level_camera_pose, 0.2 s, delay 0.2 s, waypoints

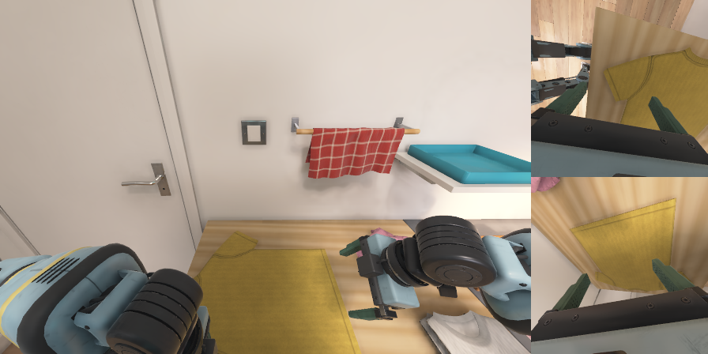R 185 394 256, -33 88 36, -11 34 -93, 110. L -116 441 112, 0 100 0, -1 0 100, 110. Base. Head 0 28. Camera 572, 0 48 88, 100 0 0
R546598314467588536489534407110 L471610278500600500499500600110 B500500500 E500500

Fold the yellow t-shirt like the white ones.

R545604308477595522494521402110 E500497
